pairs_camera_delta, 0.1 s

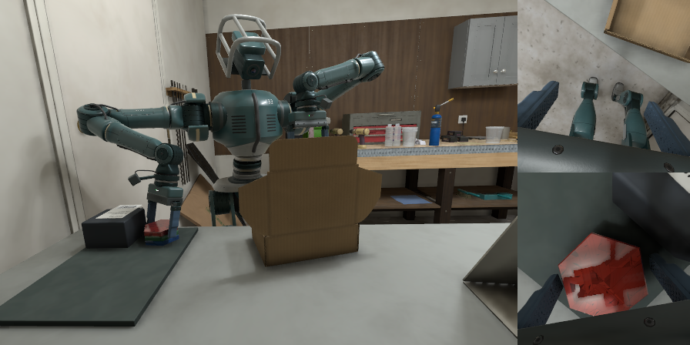R -277 157 717, -11 99 0, -77 -9 63, 106. L 162 -71 814, 8 99 11, -95 11 -29, 105. Base. Camera 331, -4 -98 -20

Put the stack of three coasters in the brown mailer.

R: position x=+0 y=+8 z=+2 | L: position x=+0 y=+0 z=+0 | base forward=+0 left=+0 turn_left=+0.0
